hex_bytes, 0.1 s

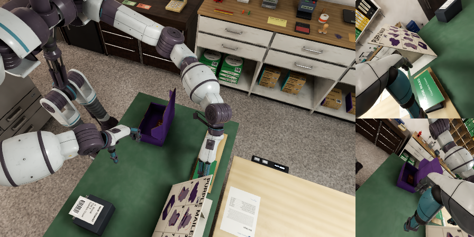R -202 864 472, 14 99 -9, 54 -1 84, 105, tips 21 -5 153, 30 121 154, 5 120 154. L 159 939 440, 16 99 -5, 32 -1 95, 119, tips 21 25 145, 30 -141 146, 6 -142 148. Base. Camera 1879, 2 81 59, 100 -3 0

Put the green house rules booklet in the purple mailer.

8008008008008008001D68008008008008008008008008008237FC89C8008008000008007E680780080D80180080F7FA800800800
